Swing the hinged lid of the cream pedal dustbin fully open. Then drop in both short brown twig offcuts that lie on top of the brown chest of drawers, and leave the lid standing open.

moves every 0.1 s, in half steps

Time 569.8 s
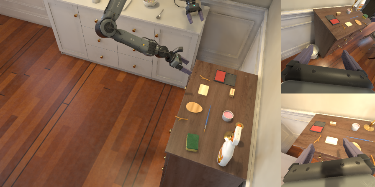C552 R580780518584554493500486401094e457703514 L611780639531561427411491454094e558712754

hold
B500497496
B501489486
B503479472
B504469458
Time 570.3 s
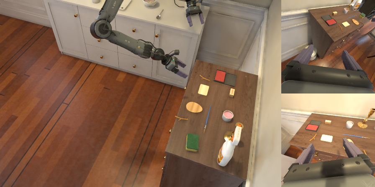C552 R571780507583554487494486401094e450703512 L609780626527561425409491460094e562712747

B504460447
B504454439
B504449433
B504446429
B504446428
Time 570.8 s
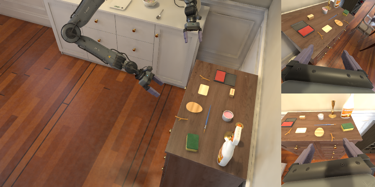C552 R526780469577554467470486406094e413703504 L593780574507561421402491484094e578712706

B503448430
B503451435
B504457443
B504465453
B503474464
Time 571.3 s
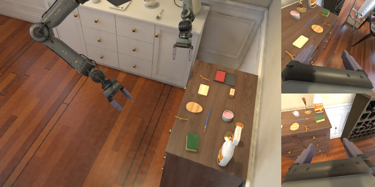C552 R480780446568554451450486415094e375703505 L569780534490561421401491506094e583712663

B501484477
B500494491
hold
hold
hold
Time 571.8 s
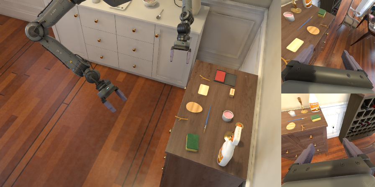C552 R475780444567554449447486416094e369703507 L566780530487561422401491509094e583712656

hold
hold
R499502498502502506500 L512504511503494501460
R498502494505506511500 L529508524506488501460
R496504491508508519500 L547514540511482502460
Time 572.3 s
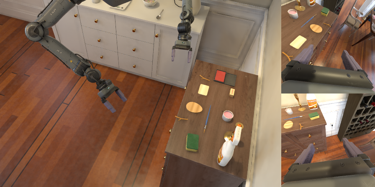C552 R474780443562559449446485417094e369702506 L570782534492563423401490502089e583711657

R494506487511512526500 L561520553514474503500
R493504486510514529500 L567524558514470503468
R491504487512514531500 L569524562514470503500
R492504488512512528500 L569524562512468504500
R494502487510512525500 L569526562511468502500
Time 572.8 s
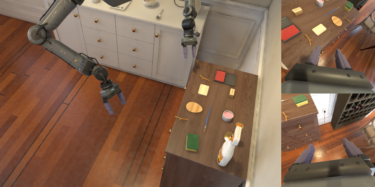C552 R472781440537578450441478422094e374704500 L588788550510573432405488472050e586701664

R494502492508508519500 L567528563512468499500
R497500495505504511500 L569528562510468500500
R496500498502502506500 L567528563510468500500
L567530566509468499500e493490515
L567532566507466500500
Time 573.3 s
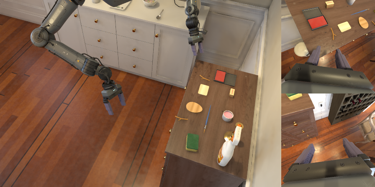C552 R471781439529582451440475424094e378706498 L607796568529579445418491444050e586696668

L567532566506466498500
L570532566507466495500
L568534570507466495500
L566534568505468497500
L566534568504468495500
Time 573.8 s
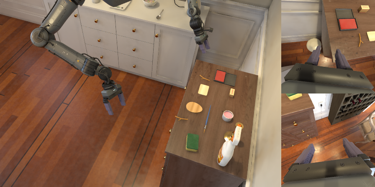C552 R471781439529582451440475424094e378706498 L627806587547580462440497420050e583697670

L560532563503468493500
L553530556501472494500
L538522542502480496500
L523512523501488497500
L510504510
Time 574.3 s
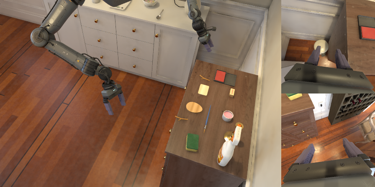C552 R471781439529582451440475424094e378706498 L637812599556578472456499410050e580702669

hold
L500500500502500499500
hold
hold
hold
R500504500 L500504500
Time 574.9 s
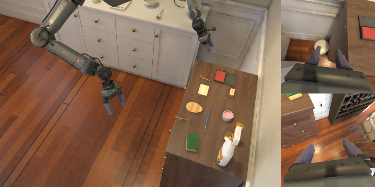C552 R471781439529582451440475424094e378706498 L637812599556578473456500410050e580702669

R500512500e501516502 L500512500e495516503
R500520500e501526502 L500520500e495524503
R500528500e500532500 L498528501e499528503
R500534500e500536500 L502534499e502534499
R500544500e500542500 L500542500e499542498
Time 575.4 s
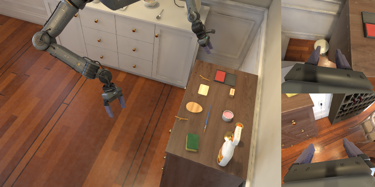C552 R471788439529582451440475424094e378713499 L637818599556578473456500410050e579709669

R500550500e503544501 L500548500e496548498
R500550500e501544502 L500550500e498548497
R500546500e501542502 L500546500e499546498
R500540500e500540500 L500542500e500542500
R500538500e500540500 L500542500e500540500
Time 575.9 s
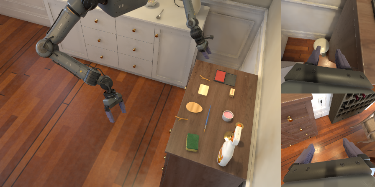C552 R471801439529582451440475424094e378726499 L637831599556578473456500410050e578722669

R500540500e500540500 L500540500e500540500
R500540500e500540500 L498538501e501538502
R500540500e500540500 L498540501e500540500
R500538500e500538500 L500540500e500540500
R498538501e500538500 L500538500e500538500
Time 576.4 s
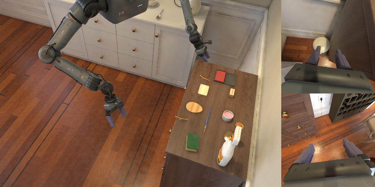C552 R471812439529582451440475424094e378737499 L637843599556578473456500410050e578733669

R500536500e500538500 L500536500e501536502
R500540500e500540500 L500540500e500540500
R500540500e500540500 L500540500e500540500
R500538500e500540500 L500538500e501538502
R500540500e500540500 L500540500e500540500
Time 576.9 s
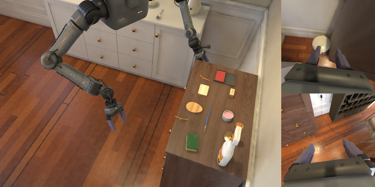C552 R471823439529582451440475424094e378748499 L637853599556578473456500410050e579744669

R500542500e500540500 L500542500e499542498
R500540500e500538500 L500540500e500540500
R500538500e500540500 L500538500e500540500
R500540500e500540500 L500538500e500540500
R500540500e500540500 L500540500e500538500
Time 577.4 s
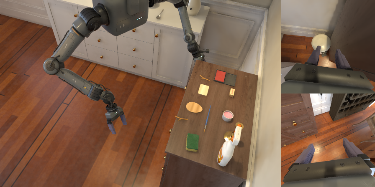C552 R471835439529582451440475424094e378759499 L637865599556578473456500410050e578756669

R500538500e500538500 L500538500e501538502
R500538500e499538498 L500538500e501538502
R500540500e500540500 L500540500e500540500
R500540500e500540500 L500540500e500540500
R500540500e500540500 L500540500e500540500
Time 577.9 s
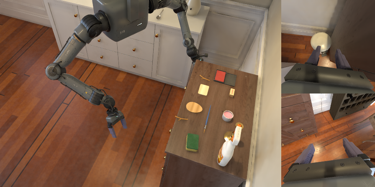C552 R471846439529582451440475424094e378770499 L637876599556578473456500410050e578767669

R500538500e500540500 L500538500e501538502
R500532500e499538498 L500532500e502534503
R500522500e498530497 L500524500e503524505
R500514500e499518498 L500514500e504514502
Le500506500
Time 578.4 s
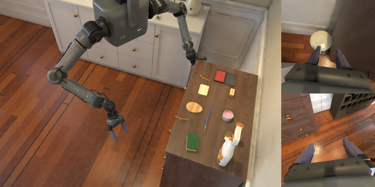C552 R471853439529582451440475424094e378779498 L637883599556578473456500410050e579774670

hold
hold
L500502500
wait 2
R500504500 L500504500
R500512500e500512500 L500512500e500512500
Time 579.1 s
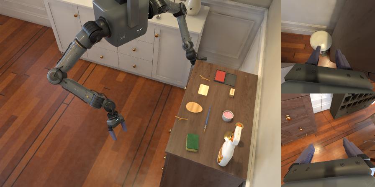C552 R471854439529582451440475423094e378779498 L637884599556578473456500410050e579775669

R500520500e500522500 L500520500e503520501
R500528500e500530500 L500528500e503528501
R500534500e500536500 L500534500e500536500
R500542500e500542500 L500542500e499542498
R500550500e501544502 L500550500e498548497
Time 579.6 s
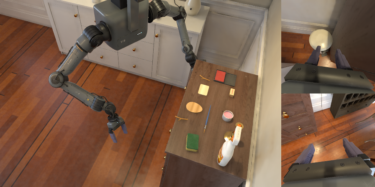C552 R471862439529582451440475424094e378788499 L637893599556578473456500410050e579784669

R500554500e503546501 L500552500e495552496
R500548500e501544502 L499548498e496548498
R500542500e500540500 L500542500e499542498
R500538500e500538500 L500538500e501538502
R500536500e500540500 L500538500e501538502
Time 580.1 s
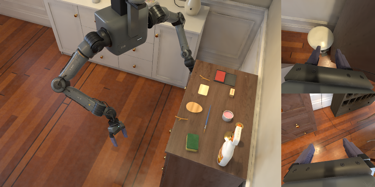C552 R471875439529582451440475424094e378800499 L637905599556578473456500410050e578796669

R500540500e500542500 L500542500e500540500
R500544500e500542500 L498544501e500542500
R500540500e500540500 L498540501e501540502
R500540500e500540500 L500540500e500540500
R500540500e500540500 L500540500e500540500
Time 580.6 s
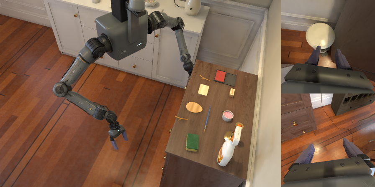C552 R471887439529582451440475424094e378811499 L637917599556578473456500410050e578808669

R500542500e500542500 L500542500e500542500
R498540501e500540500 L500540500e500540500
R498538501e500538500 L500538500e500538500
R500540500e500540500 L500540500e500540500
R500542500e502542499 L500542500e500542500
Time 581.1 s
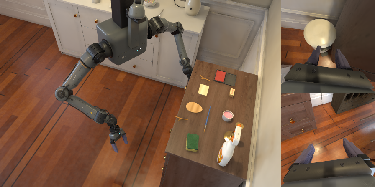C552 R471898439529582451440475424094e378822499 L637928599556578473456500410050e578819669

R500542500e502542499 L500542500e500542500
R500540500e500542500 L500542500e500540500
R500542500e500542500 L500542500e500540500
R500540500e500540500 L500538500e501538502
R500540500e500540500 L500538500e500540500
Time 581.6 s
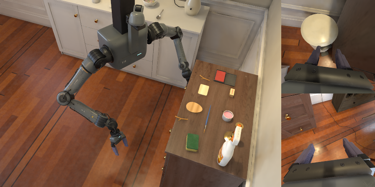C552 R471910439529582451440475424094e378834499 L637940599556578473456500410050e579831669

R500538500e500540500 L500540500e500540500
R500540500e500540500 L500542500e500540500
R500542500e502540499 L500540500e500540500
R500540500e500540500 L500540500e498540501
R500534500e500540500 L500536500e501536502
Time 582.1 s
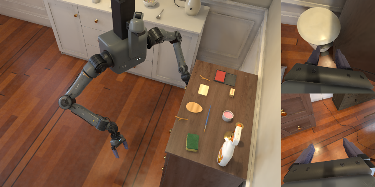C552 R471921439529582451440475424094e378845499 L637951599556578473456500410050e578842669

R500528500e499536498 L500528500e503530505
R500520500e498526497 L500520500e503522505
R500512500 L500510500
hold
hold
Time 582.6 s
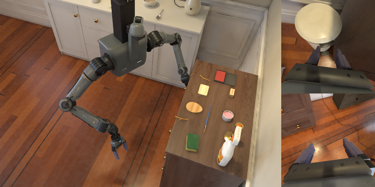C552 R471925439529582451440475424094e378851498 L637955599556578473456500410050e579846670

hold
L500502500
hold
L499506498500500500460
L499520496499500498460
L501542494498500497460
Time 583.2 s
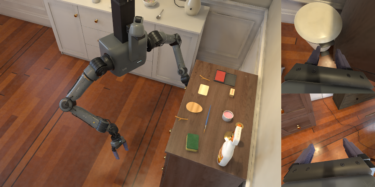C552 R471925439529582451440475424094e378851498 L638957599557578473456500410050e578849669

L497568492498500497500
L496584488497500495460
L498590487495500493470
L506580488497500492500
L522552492498500494500
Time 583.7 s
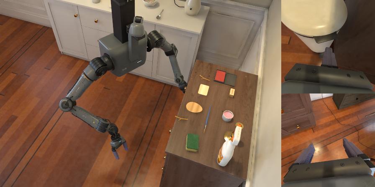C552 R471925439529582451440475424094e378851498 L638979596561574470456500410000e570867654

L533524499498500497500
L537504501498500497500
L531488503
R500500500 L513474501
L504458502500498500500
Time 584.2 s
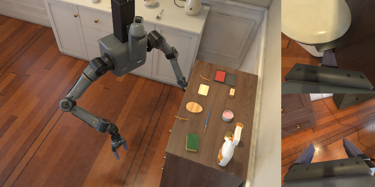C552 R471925439529582451440475424094e378851498 L645979595562572469456499410000e572868650

L506440501500496500500
L511428502501494502500
L517418500501494502500e521450549
L524410500501496502500
L533406499500496500500
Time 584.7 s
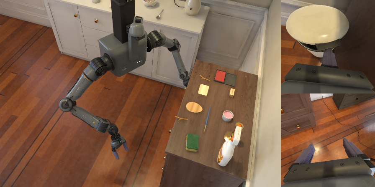C552 R471925439529582451440475424094e378851498 L647959596562573473461500408000e578855663

L542404498500494500500
L549406498501492502500
L558410499501494502500
L565416499501494502500
L570422500499494503500
